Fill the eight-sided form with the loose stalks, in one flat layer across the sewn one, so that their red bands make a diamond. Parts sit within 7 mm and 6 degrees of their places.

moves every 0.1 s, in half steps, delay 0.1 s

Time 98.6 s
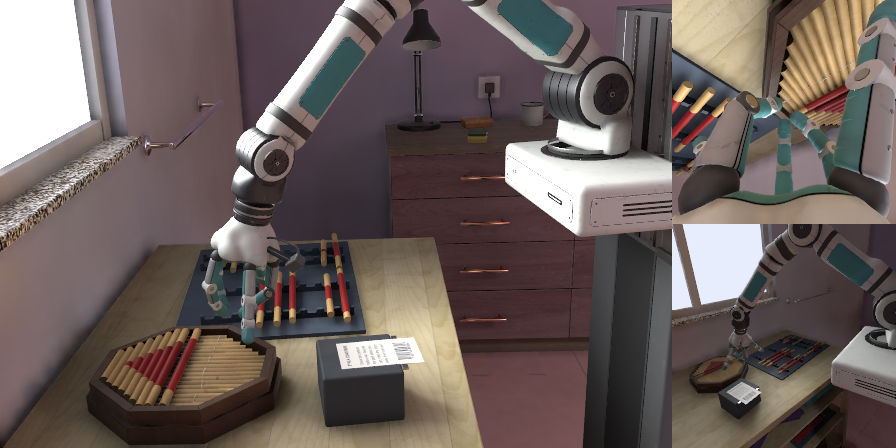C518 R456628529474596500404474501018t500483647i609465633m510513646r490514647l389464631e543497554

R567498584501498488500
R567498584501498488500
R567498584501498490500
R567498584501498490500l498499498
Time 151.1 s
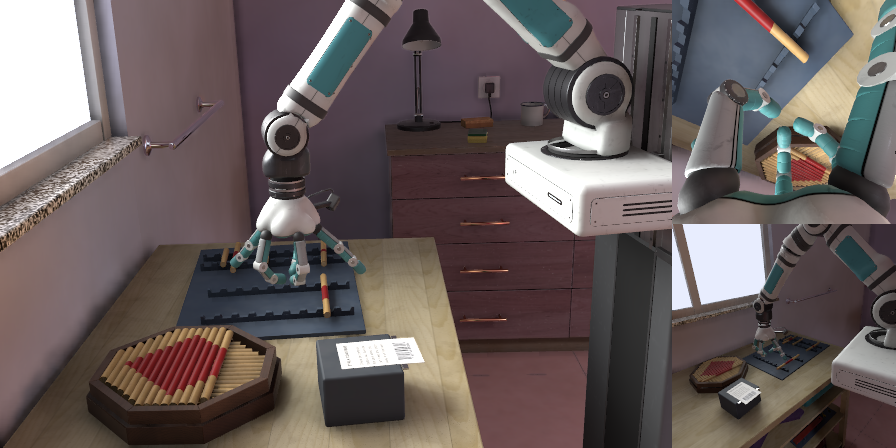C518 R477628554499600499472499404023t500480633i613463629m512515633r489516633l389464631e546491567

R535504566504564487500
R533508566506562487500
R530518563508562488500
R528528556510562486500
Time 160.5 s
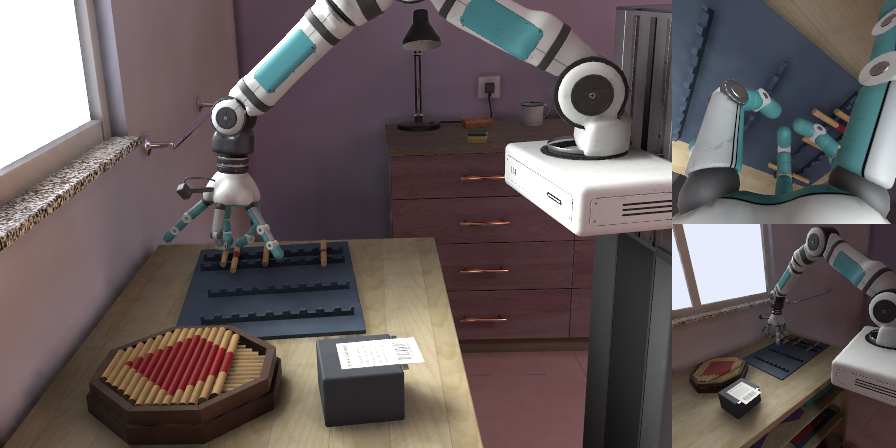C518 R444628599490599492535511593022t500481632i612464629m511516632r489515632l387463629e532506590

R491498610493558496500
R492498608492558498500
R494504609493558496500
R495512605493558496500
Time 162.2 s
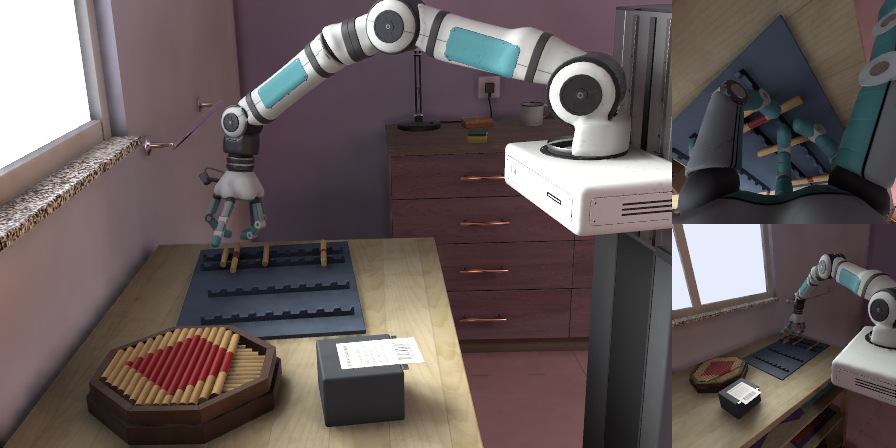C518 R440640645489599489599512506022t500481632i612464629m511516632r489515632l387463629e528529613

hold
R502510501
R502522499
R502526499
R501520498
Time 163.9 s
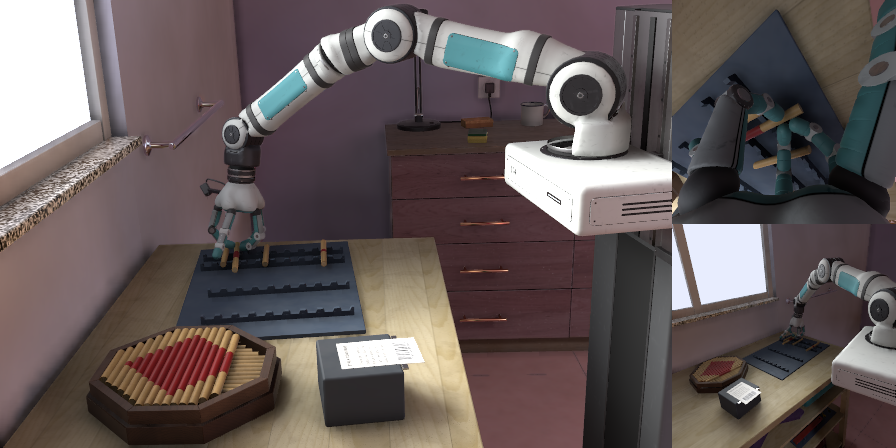C518 R440646645489599489599512506011t500487632i611464630m508511632r492512632l388463630e527533614

R502484499i494502505l506502505
R502470499i494502504m499498499r501498499l506502505
R502462499i494502504l506502505
R502470499i494502504l506502504
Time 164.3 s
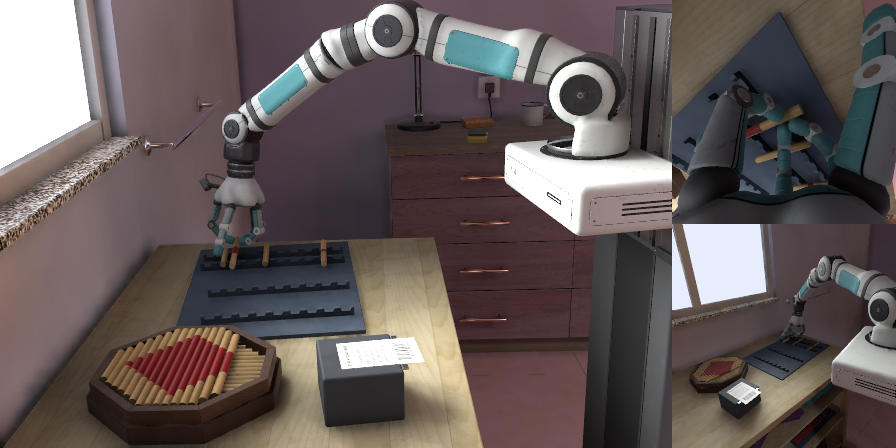C518 R440642645489599489599512506011t500487632i604466636m508511632r492511632l396466636e528531614

Rl503501502
hold
Ri497501502l502501501
R502494499500496500500i497501502
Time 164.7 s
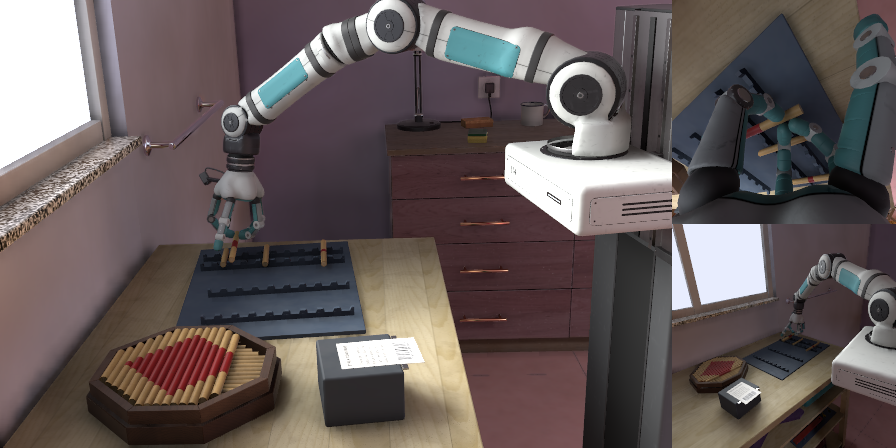C518 R440640645489599489599512506011t500487632i600468639m508511632r492511632l400467639e528529613

R501476496503478503500
R502456486509458507500i497501502m499497499l503501501
R506446456510448507500
R511450424511446505500
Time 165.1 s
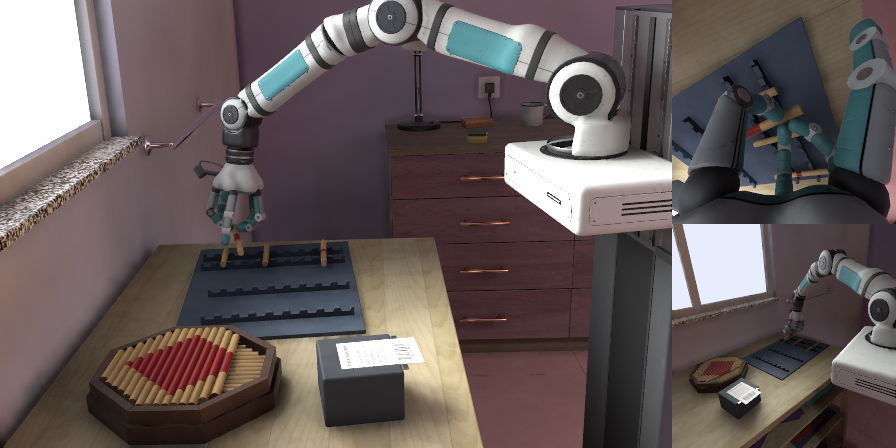C518 R440634643488599491595514526011t500487632i597469641m508511632r492511632l403469641e529525612

R514466402512446503500
R514482392511446505500
R515492390511446505500
R514496392512446503500
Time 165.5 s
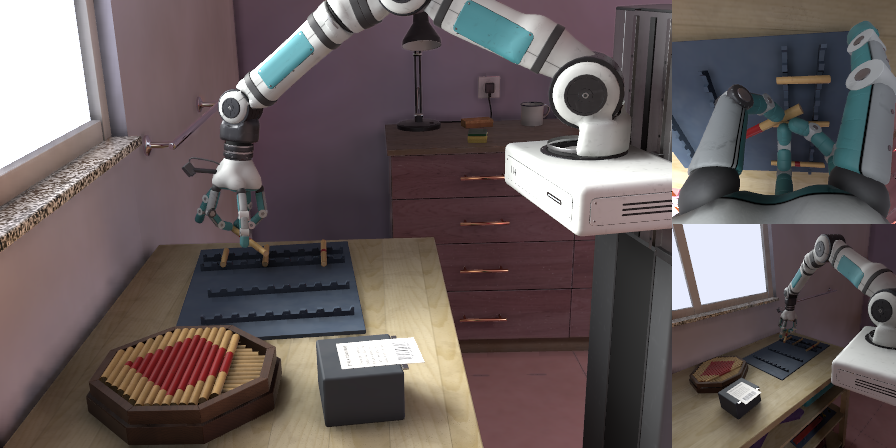C518 R443628622487599494576514563011t500487632i595469642m508511633r492511632l405469641e532511602

R514498392512448503500
R514498392510448503500
R515498390510446503500
R515498390510446501500
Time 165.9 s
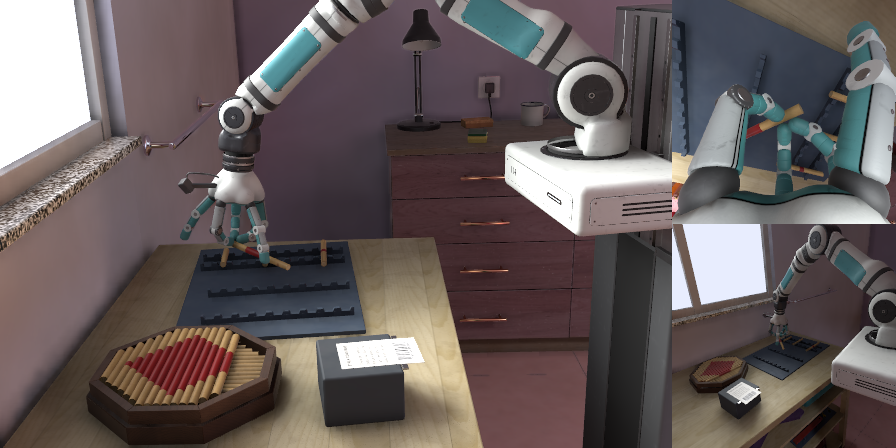C518 R445628599486599497546509589011t500487632i595469642m508511633r492511632l405469641e534504590

R514498392512446501500
R514498394512448501500
R514498392510448501500m499497497r500498499l500500501
R514498392510446501500
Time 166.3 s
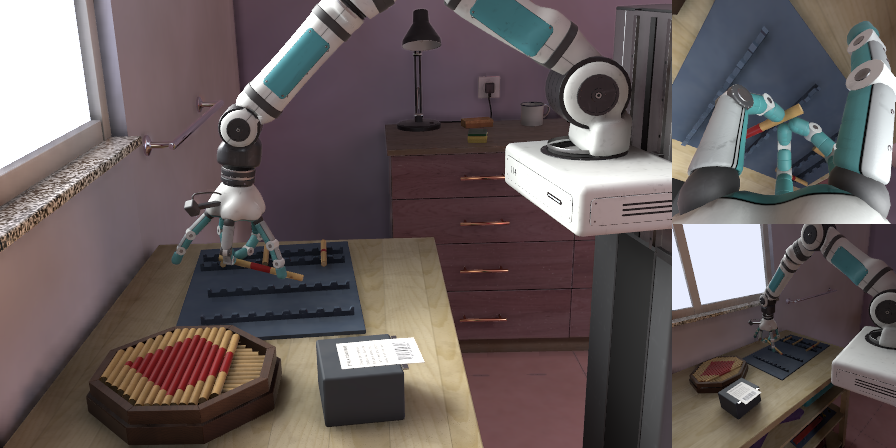C518 R448628579486599501512501599011t500487632i595469642m508511633r492511632l405469641e535501578

R514500392511446499500
R514498392511446499500
R514498394511448499500
R514498394511448499500t500502499r501499499
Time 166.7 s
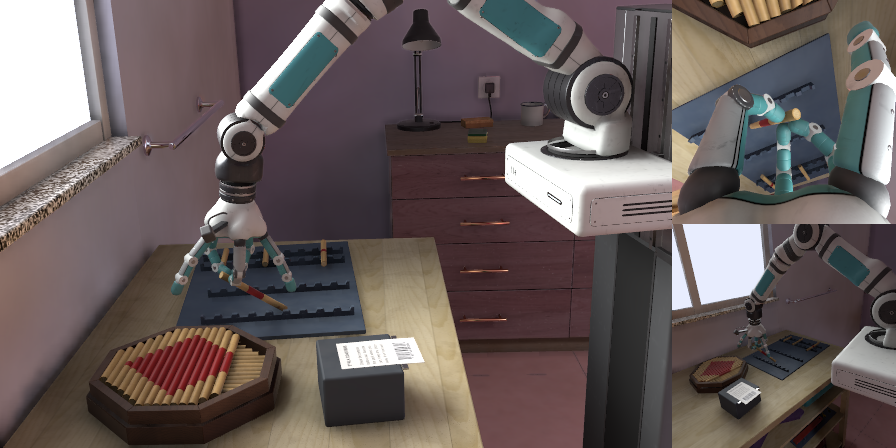C518 R451628552485599504467492594009t500488632i595469642m508511632r492510631l404469642e537500566

R514498394511446499500
R516498394511446499500l500500499
R514498394513448498500
R514500394513448498500
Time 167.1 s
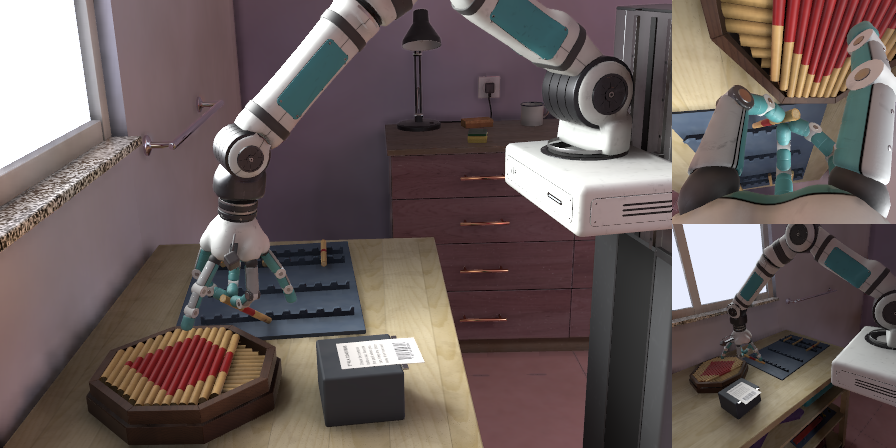C518 R453628529484599507433484573009t500488632i595469642m508511632r493509631l405469642e538502554

R514500394511448497500
R516500394512446495500
R514506394512446495500
R510516399512448495500
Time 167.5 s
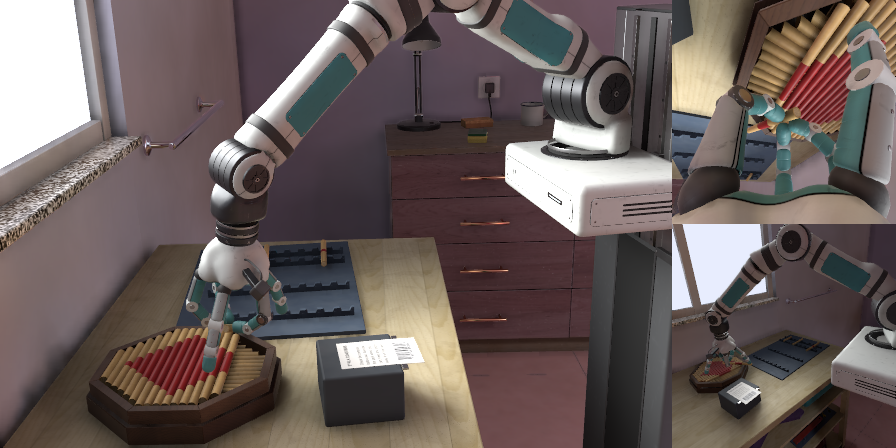C518 R456628509484598510412481544009t500488632i595469642m508511632r493509630l405469641e539508542

R507530419512450495500
R502540442509454496500
R499536473505472497500
R498524493
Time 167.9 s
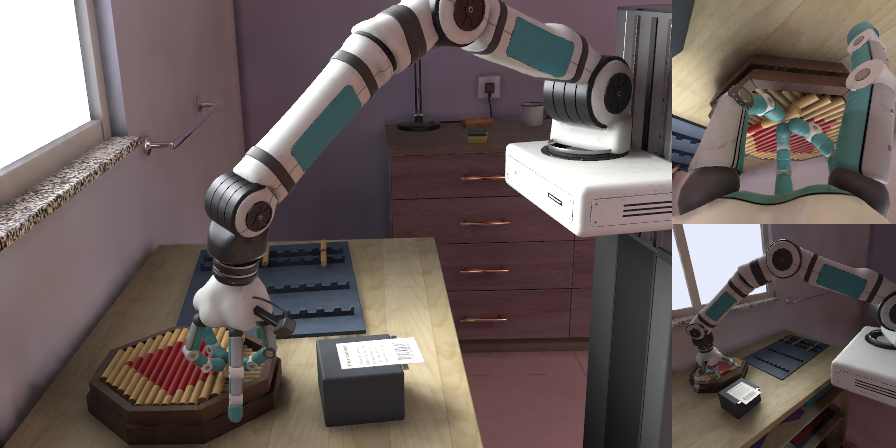C518 R457636489483598513402483505009t500487633i595469642m507511632r493509630l404469641e538519532

R499512502
hold
hold
hold
hold
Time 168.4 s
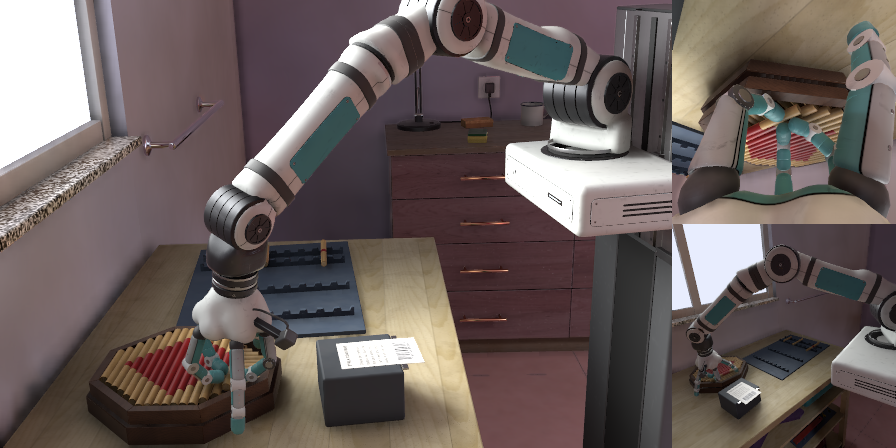C518 R456639489484598513402483504009t500487633i595469642m508511632r493509630l404469641e537522530

Rm500496499l500500501
R501496504
hold
hold
R501498502t500503497r501500500
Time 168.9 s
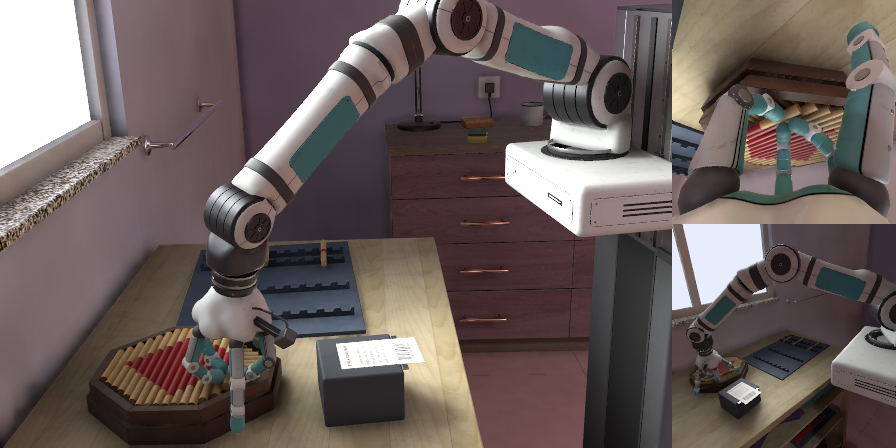C518 R456638489484598513402483504009t500487633i595469642m508511633r493509631l404469642e537522531

hold
Rt500503498m500497498
R501500502t500501500m500499499r500499500
R501502502t500499501m500500499r499500500
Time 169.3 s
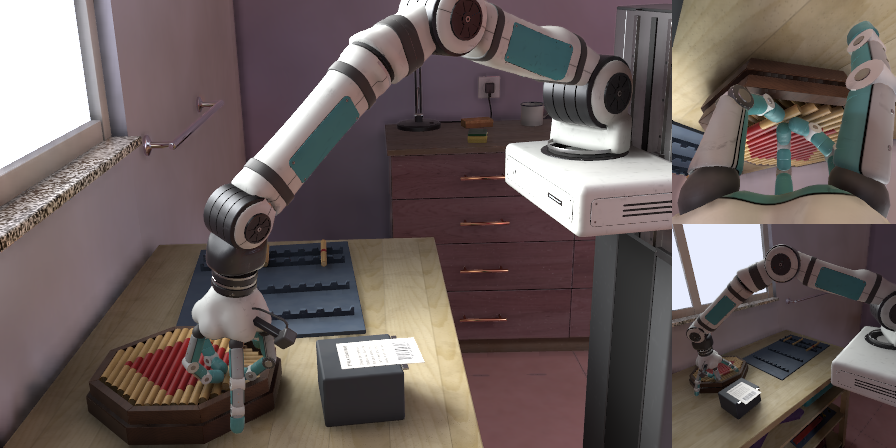C518 R456638490484598513402483504009t500488632i595469642m508511633r493509631l404469642e537522531

Rm500501500r499501500
R499498502t500495500i506498496m502503500r498504500l494498496
R497498503t500495500i508497495m503504501r497505501l492497495
R495498503t500495500i508497495m503503500l492497494
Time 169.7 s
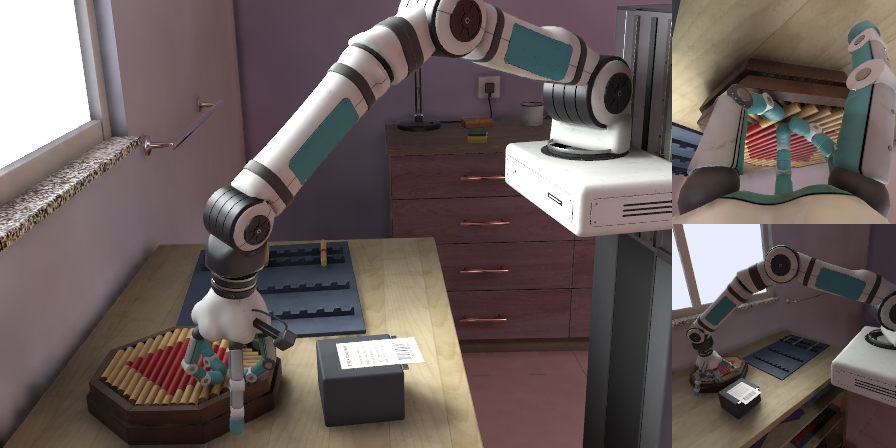C518 R456639490483598513402483504013t500485633i597469640m509512632r492511631l402468641e537522531

R493498502
R495498503t500499500m502502500l498500498
R499496502i501500499m501502501l500500499
R504492501l500500499
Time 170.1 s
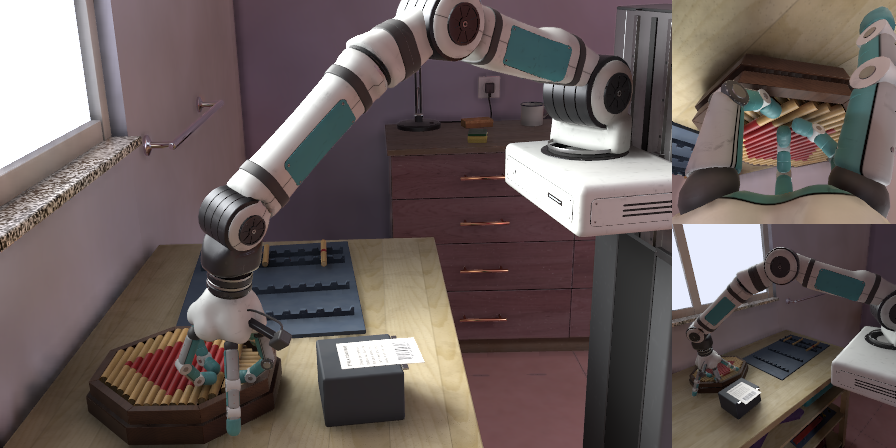C518 R455639490484598513402483504020t500481633i604466637m511515632r490514632l399467639e536523531

R504484501i501500499
R504474507t500499500i505498496r499501500l491497493
R507460527499498502500i506498495r499502501
R513452549498498501500i506498495
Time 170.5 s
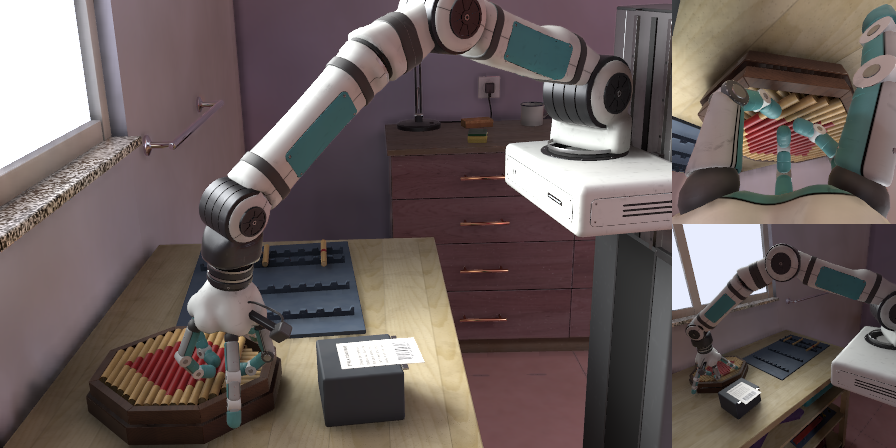C518 R455635490483598513402483503021t500481633i606466635m511516633r489514632l400467640e537521531

R517458578i505498496
R521474602498498499500
R524488611i502499498l496499497
R526494612498498499500
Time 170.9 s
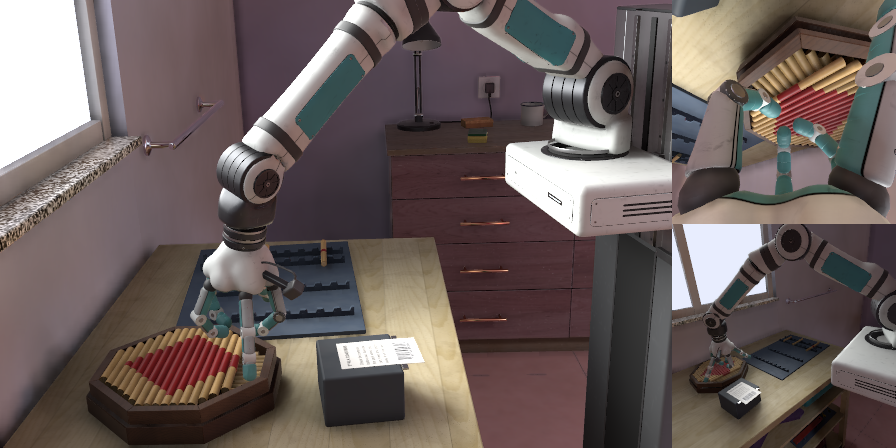C518 R459628508482598511402482502022t500481633i612463630m511516633r489515633l394466635e541507540

R526496612l496499497
R524496611498500499500l495499496
R524498611498500499500l496499496
R526498612498498499500l497499497
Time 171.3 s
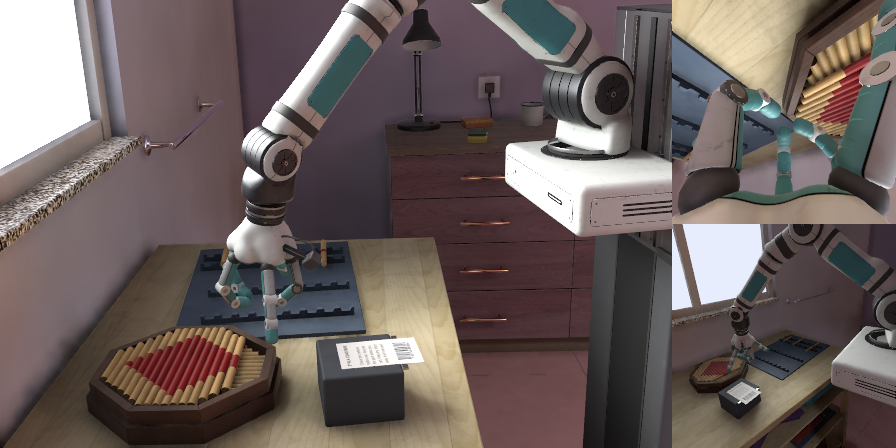C518 R464628531482598509402482502022t500481633i612463629m511516633r489515633l390464632e544497552

R526498612
R524498611498498499500
R524498611
R524498611
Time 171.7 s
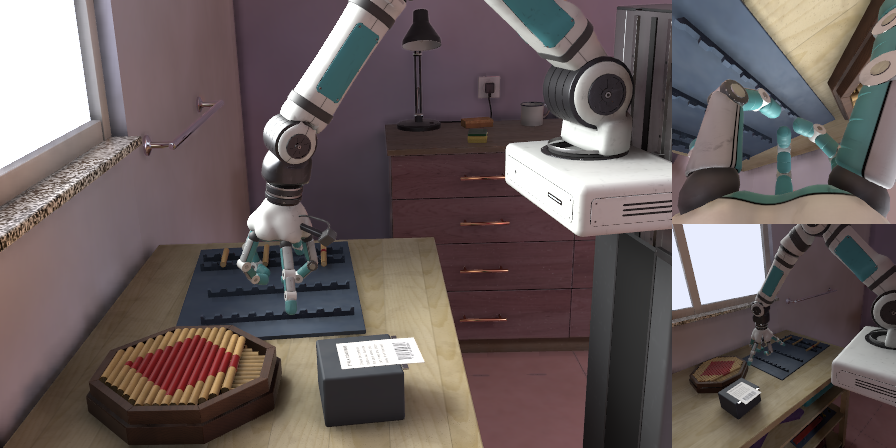C518 R469628555482598507402482500022t500481633i612463629m511516633r489515633l388464630e546491563

R526498612498500499500
R524498611498498499500
R526498612498498499500
R524498611
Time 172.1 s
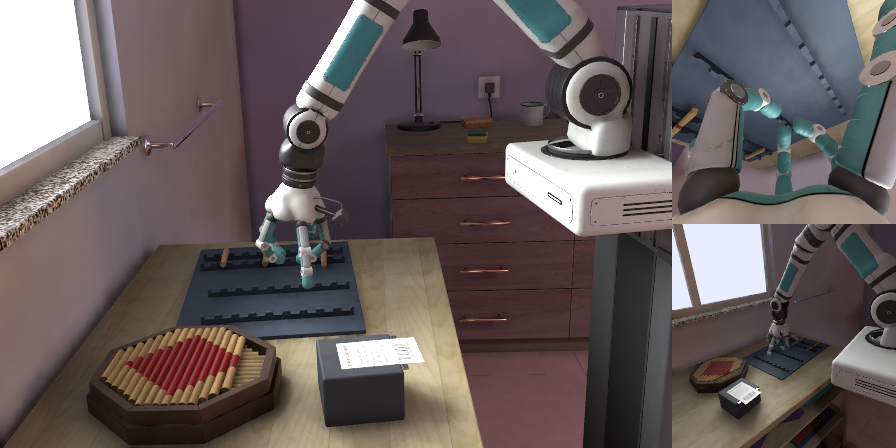C518 R474628575483598505402483500022t500481633i612463629m511516633r489515633l388464629e549487575

R524498611498500499500
R526500612
R524498611500498500500
R524498611500498500500
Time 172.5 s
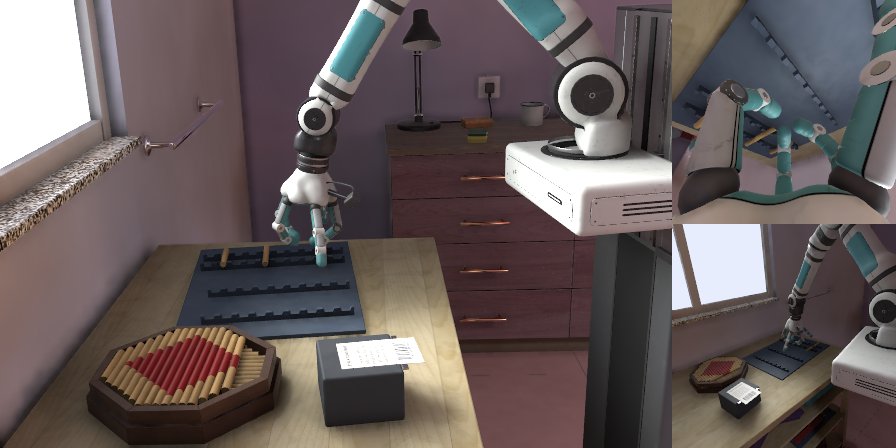C518 R479628602483598503401483499022t500481633i612463629m511516633r489515633l388464629e552486586

R525502609498498499500
R525510607
R522528598500498500500
R519544580500498500500
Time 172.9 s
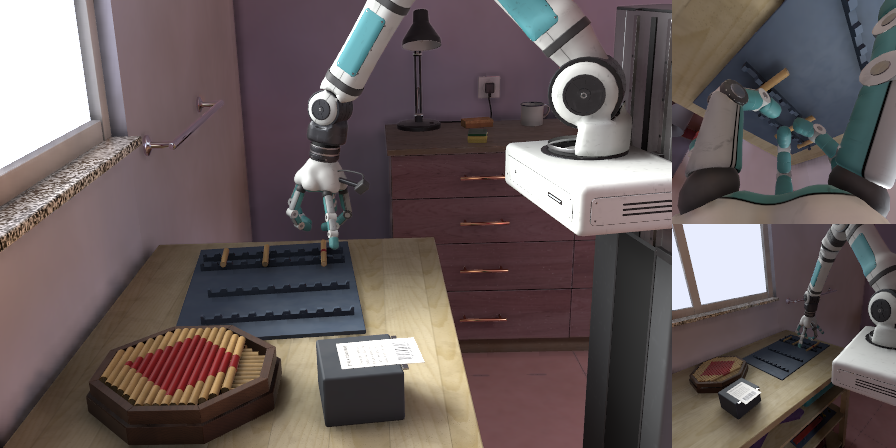C518 R484630625483599502401483498022t500481633i612463629m511516633r489515633l388464629e553487598

R513548549498500499500
R507542521498500501500
R503524505
hold
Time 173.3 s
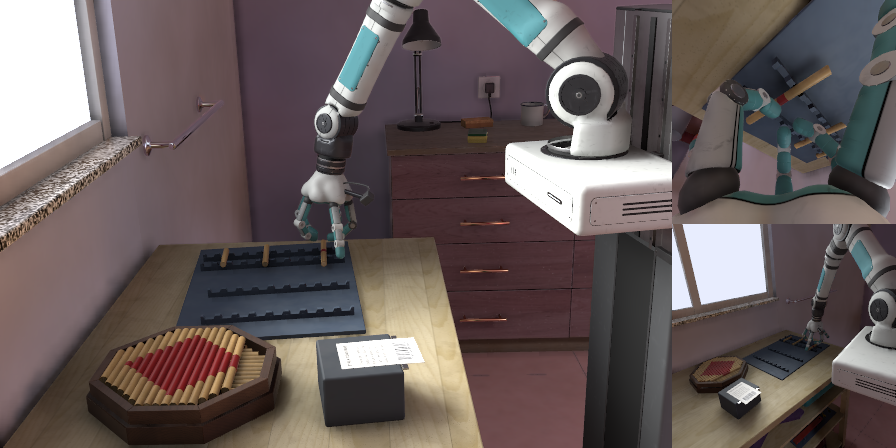C518 R486640634483598500402483498022t500481633i612463629m511516633r489515633l388464629e549494607

R502498499
hold
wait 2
R503500497
hold
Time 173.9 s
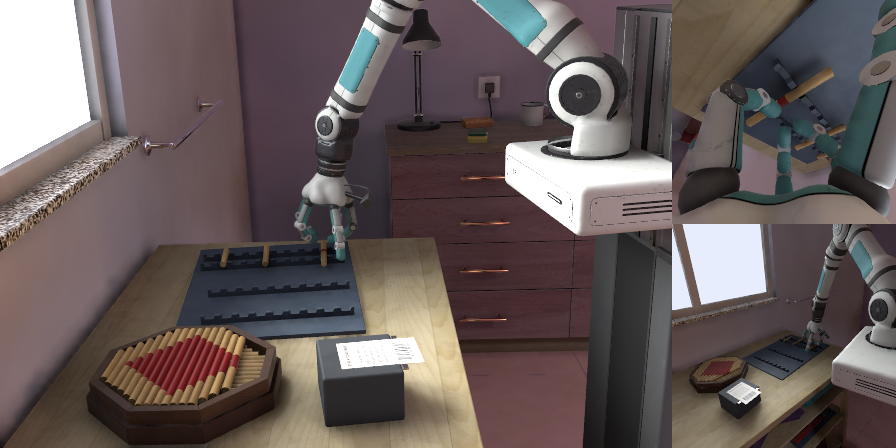C518 R486640634482598500402482498022t500481633i612463629m511516633r489515633l388464629e549494607

hold
R501498498
hold
hold
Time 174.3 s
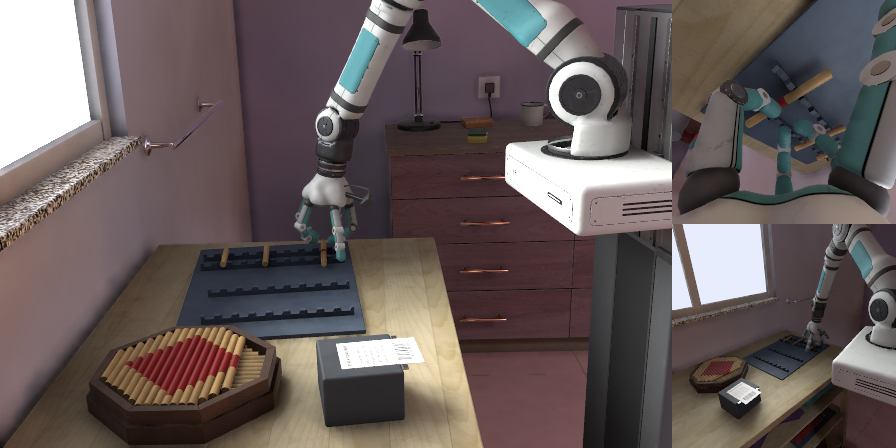C518 R486640634482598500402482498022t500481633i612463629m511516633r489515633l388464629e549494607

R502512501
R504524499
R502526499
R502520501
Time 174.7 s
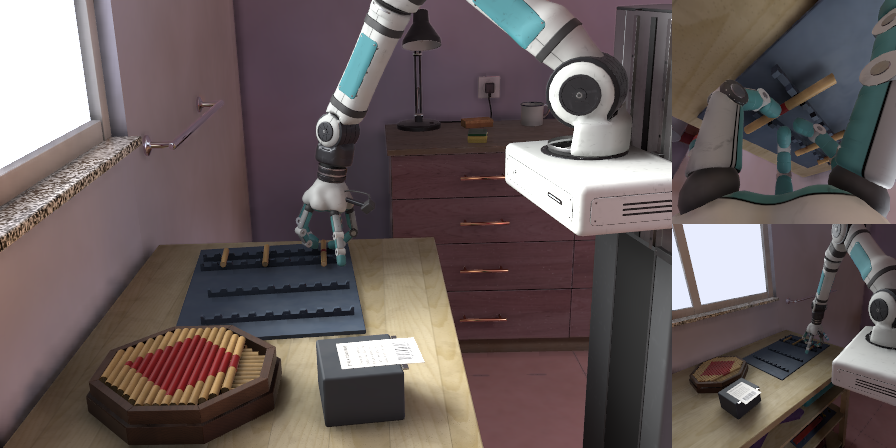C518 R487643634482598500402482498022t500481633i612463629m511516633r489515633l388464629e547496607

R502512501
R502506501
hold
hold
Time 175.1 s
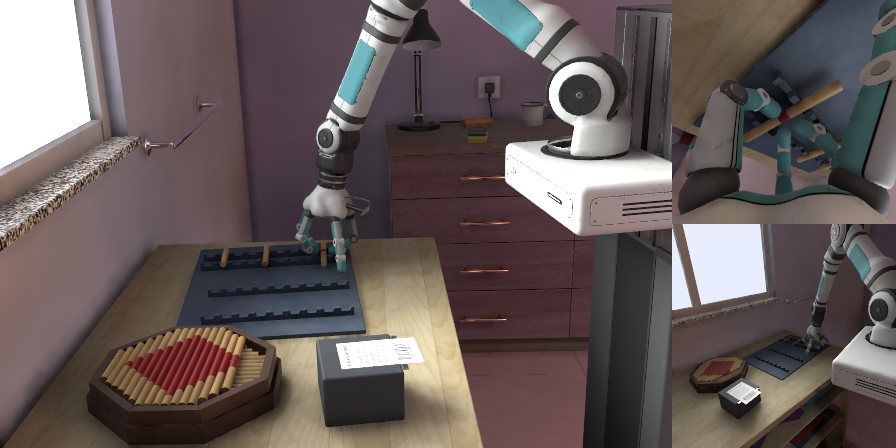C518 R487646634482598500402482498022t500481633i612463629m511516633r489515633l388464629e546498608

Rt500502500m499498500r501499500
R502500499t500505500m497496500r503496500
hold
Rt500505500m497496500r503496500
Rt500501499m499499499r501499499
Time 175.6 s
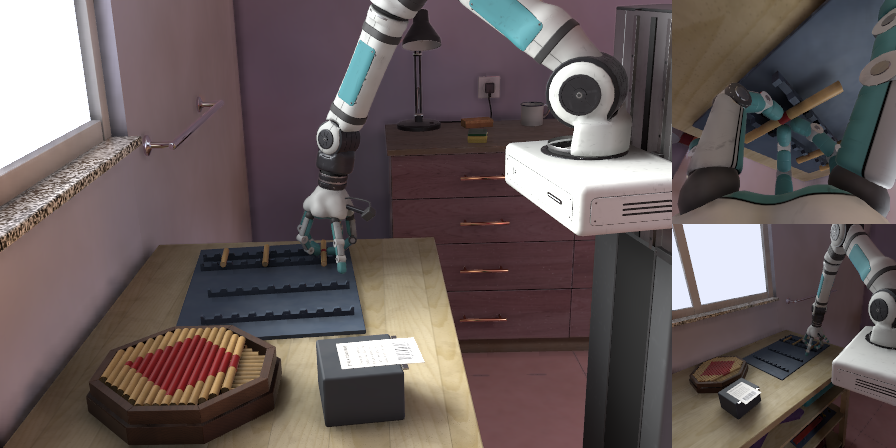C518 R487647634482598500402482498014t500485633i612463629m509513633r491512633l388464629e545498608

Rt500503498i497501503m498497498r502498498l504501503
Rt500501500i501500500m500499500r500499500l500500499
Rt500502499i499501501m499498499r501498499l501500501
R500496500t500502499i495502505m499498499l503501503
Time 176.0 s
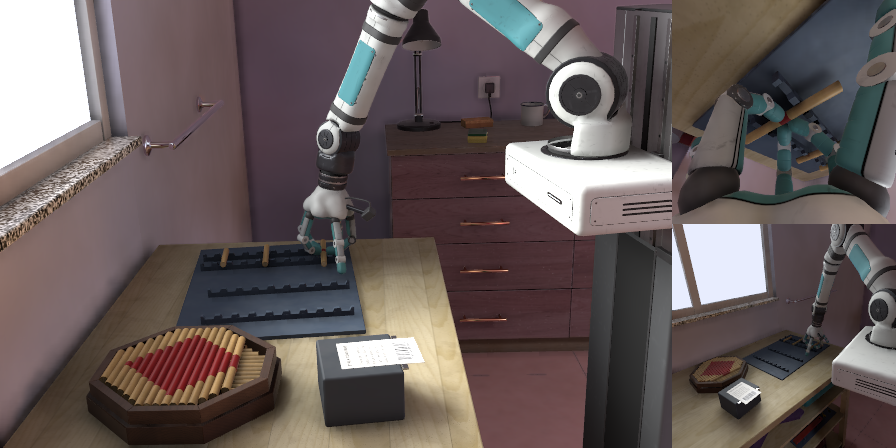C518 R487647634482598500402482498011t500487632i612463630m508511633r492511632l390464631e545498608

R500492500t500503498m498497498r502497498
R502484501i494502505l506502505
R502472499t500502499i495501504l506502505
R502462501l506502505
